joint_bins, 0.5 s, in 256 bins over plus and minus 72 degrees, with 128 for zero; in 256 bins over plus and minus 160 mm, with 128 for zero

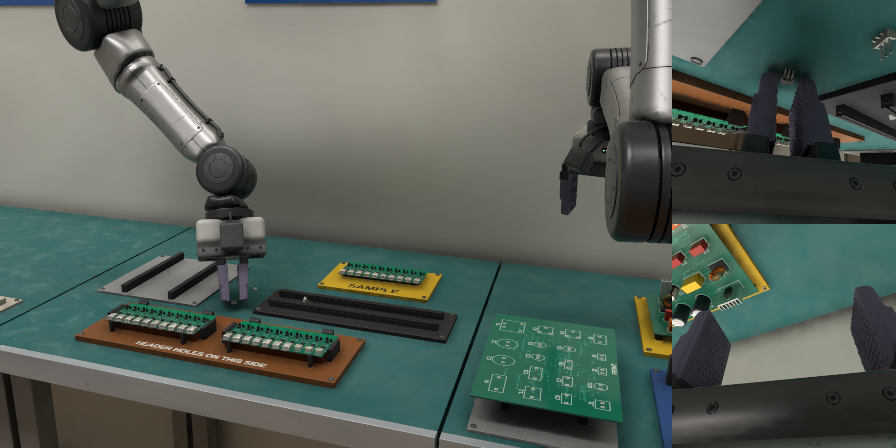R joints -31 4 -3 138 -1 -99 20, 215 -239 953, 13 -4 -99, 26 97 0, 94. L joints 41 53 -126 114 44 -38 -70, 71 249 821, -38 -22 -90, 50 -87 0, 14. Torso joints 541. Base. Camera -724 -172 1186, 91 31 -28, 32 -95 0

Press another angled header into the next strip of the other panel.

128 128 128 128 128 128 128 255 128 128 128 128 128 128 128 21 128 128 128 128
